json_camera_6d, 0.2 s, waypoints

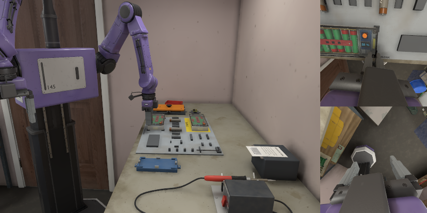R -417 45 624, 0 96 27, -70 20 -69, 94. L -57 80 1152, 1 96 28, -19 27 -94, 12. Base. Camera 439, -1 -96 -27
{"right": {"position": [-0.417, 0.045, 0.624], "rotation": [0.717, 0.185, -0.672, -0.697, 0.197, -0.689], "gripper": 0.094}, "left": {"position": [-0.057, 0.080, 1.152], "rotation": [0.982, 0.046, -0.185, -0.190, 0.272, -0.943], "gripper": 0.012}, "base": [0.000, 0.000, 0.000]}

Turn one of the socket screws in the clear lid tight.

{"right": {"position": [-0.417, 0.045, 0.624], "rotation": [0.717, 0.185, -0.672, -0.697, 0.198, -0.689], "gripper": 0.094}, "left": {"position": [-0.057, 0.080, 1.152], "rotation": [0.927, -0.107, 0.359, 0.375, 0.254, -0.891], "gripper": 0.012}, "base": [0.000, 0.000, 0.000]}
